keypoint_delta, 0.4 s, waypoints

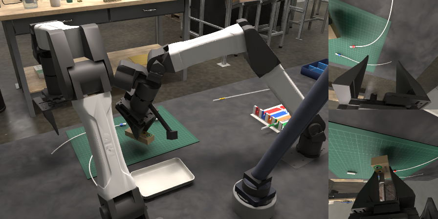R -74 533 768, -36 88 31, -60 4 -80, 32. L -257 464 707, 2 100 0, -82 2 -57, 75. Camera 581, 0 51 86, 100 1 0

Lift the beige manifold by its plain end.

R519502530453502450500501451 L500500500
